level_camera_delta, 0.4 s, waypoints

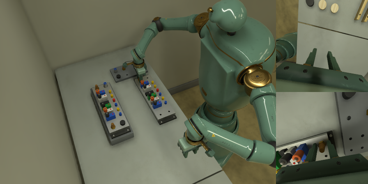R -46 1075 1051, 0 100 -1, -33 1 94, 33. L 174 937 461, 0 100 0, -92 0 -39, 36. Camera 1920, -4 75 66, 100 5 0

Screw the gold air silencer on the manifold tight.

R500501500501408501500
